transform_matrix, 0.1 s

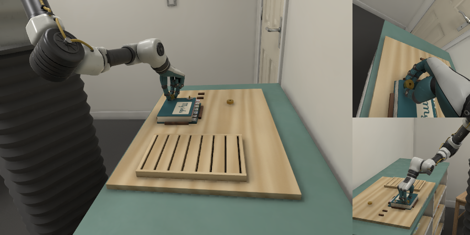R 346 -378 63, 0 1 -100, 99 10 0, 17, tips 15 29 124, 24 60 125, 6 62 125, -10 41 57, -21 41 52. Base. Camera -333 -1018 404, 67 61 -43, 64 -76 -9
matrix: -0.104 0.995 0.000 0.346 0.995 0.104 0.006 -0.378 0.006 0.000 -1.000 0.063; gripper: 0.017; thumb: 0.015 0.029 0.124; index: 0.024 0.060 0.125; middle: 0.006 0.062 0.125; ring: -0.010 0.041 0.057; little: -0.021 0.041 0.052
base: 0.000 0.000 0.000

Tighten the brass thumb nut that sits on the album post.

matrix: 0.312 0.950 0.001 0.347 0.950 -0.312 -0.003 -0.378 -0.003 0.002 -1.000 0.064; gripper: 0.003; thumb: 0.018 0.044 0.119; index: 0.023 0.054 0.123; middle: 0.006 0.053 0.122; ring: -0.010 0.041 0.056; little: -0.021 0.041 0.051
